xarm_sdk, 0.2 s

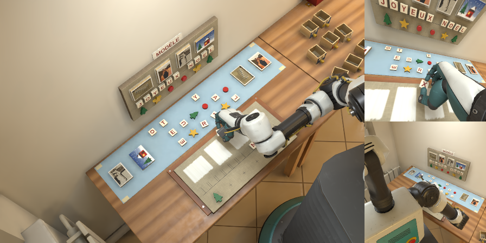R 304 -435 58, 31 -2 -95, -2 -100 1, 10, tips 18 29 107, 18 63 108, 6 45 64, -10 43 57, -22 41 52. Base. Camera 547 135 1298, -10 -47 -88, -93 35 -8
arm.set_servo_cartesian([303.8, -435.1, 58.2, 179.2, -17.9, -0.9])
arm.set_gripper_position(91)
arm.move_thumb(17.6, 28.7, 107.1)
arm.move_index(17.6, 63.1, 108.3)
arm.move_middle(6.4, 44.9, 63.6)
arm.move_ring(-10.3, 42.9, 56.7)
arm.move_little(-21.9, 41.4, 51.8)
base.move(0.0, 0.0, 0.0)

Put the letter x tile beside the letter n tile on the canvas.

arm.set_servo_cartesian([283.1, -379.6, 50.3, 179.7, -18.0, 13.2])
arm.set_gripper_position(0)
arm.move_thumb(17.4, 33.1, 104.5)
arm.move_index(18.9, 55.6, 104.8)
arm.move_middle(6.3, 44.7, 63.0)
arm.move_ring(-10.5, 43.1, 56.4)
arm.move_little(-21.9, 41.4, 51.2)
